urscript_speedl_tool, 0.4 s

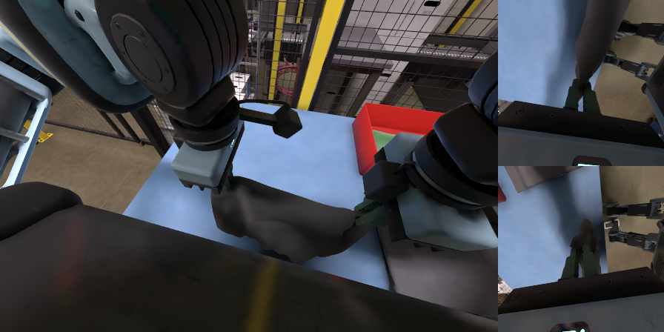R 178 251 86, 1 100 4, -24 4 -97, 10. L -41 250 147, 2 100 4, -25 4 -97, 9. Base. Head 14 54. Camera 503, 0 81 58, 100 0 0

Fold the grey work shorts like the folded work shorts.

speedl(in_tool([0.000, -0.059, 0.033, -0.08, 0.00, 0.00]), a=5) # right
rq_move(243) # right
speedl(in_tool([0.000, -0.058, 0.035, -0.07, 0.02, 0.00]), a=5) # left
rq_move(242) # left
set_base([0.000, 0.000, 0.000])
set_head([0.00, 0.00])
